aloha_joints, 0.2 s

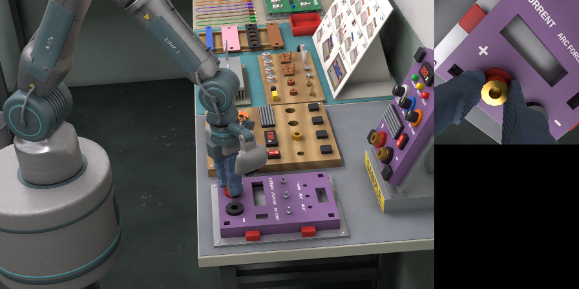R joints 37 22 120 -3 34 134, 405 -293 857, 5 -8 -100, 20 -98 8, 25. Torso joints 87. Base. Camera 2 -1546 1827, 24 81 -54, 94 -33 -7
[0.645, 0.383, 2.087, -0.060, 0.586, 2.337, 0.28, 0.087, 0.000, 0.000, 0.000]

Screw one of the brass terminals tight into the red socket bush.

[0.630, 0.381, 2.089, -0.118, 0.602, 2.739, 0.16, 0.087, 0.000, 0.000, 0.000]
